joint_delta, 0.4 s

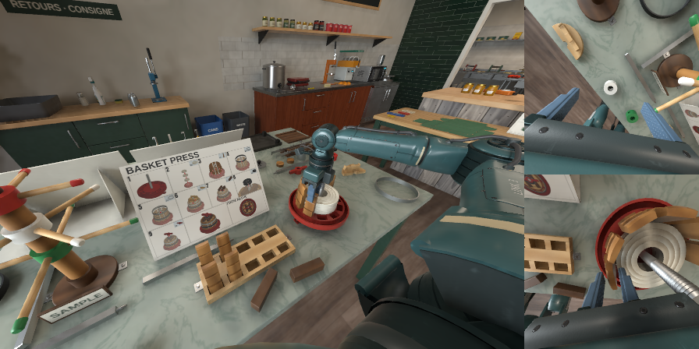R joints 99 80 -102 106 91 -86 7, 402 -419 138, 0 0 -100, 32 -95 0, 26. L joints 135 86 -117 117 -78 105 -105, 339 399 254, 0 0 -100, 68 -74 0, 110. Torso joints 403. Base. Camera 105 -45 529, 71 -42 -57, -51 -86 0

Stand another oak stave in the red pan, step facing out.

R532486540535528437496500 L500500500500500500499500
